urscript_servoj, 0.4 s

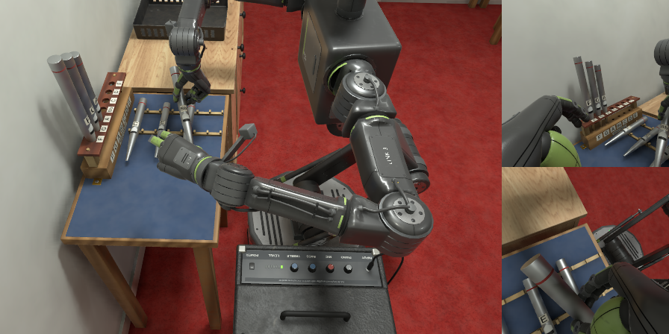R joints 94 15 -90 96 -86 100 59, 450 -31 923, 54 9 -84, -76 -38 -53, 20, tips 15 27 124, 24 62 126, 7 62 125, -10 41 57, -21 40 52. L joints 97 90 -91 113 139 -37 -21, 442 276 1050, 14 -63 -76, -82 36 -45, 69, tips 15 -5 124, 24 -88 126, 6 -89 125, -10 -40 66, -21 -39 60. Torso joints 360. Base. Camera 356 858 1717, -8 -61 -79, -99 11 1
servoj([1.6390, 0.2608, -1.5789, 1.6714, -1.5045, 1.7369, 1.0375]) # right
rq_move(202) # right
set_thumb([0.015, 0.027, 0.124]) # right
set_index([0.024, 0.062, 0.126]) # right
set_middle([0.007, 0.062, 0.125]) # right
set_ring([-0.010, 0.041, 0.057]) # right
set_little([-0.021, 0.040, 0.052]) # right
servoj([1.6919, 1.5773, -1.5946, 1.9641, 2.4200, -0.6414, -0.3606]) # left
rq_move(73) # left
set_thumb([0.015, -0.005, 0.124]) # left
set_index([0.024, -0.088, 0.126]) # left
set_middle([0.006, -0.089, 0.125]) # left
set_ring([-0.010, -0.040, 0.066]) # left
set_little([-0.021, -0.039, 0.060]) # left
set_torso([0.360])
set_base([0.000, 0.000, 0.0000])

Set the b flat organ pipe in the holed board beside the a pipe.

servoj([1.8262, 0.1525, -1.7186, 1.5906, -1.5099, 1.7844, 0.8292]) # right
rq_move(242) # right
set_thumb([0.017, 0.048, 0.117]) # right
set_index([0.022, 0.050, 0.122]) # right
set_middle([0.006, 0.052, 0.121]) # right
set_ring([-0.010, 0.042, 0.056]) # right
set_little([-0.021, 0.041, 0.051]) # right
servoj([1.6918, 1.5773, -1.5946, 1.9650, 2.4194, -0.6407, -0.3600]) # left
rq_move(72) # left
set_ring([-0.010, -0.040, 0.065]) # left
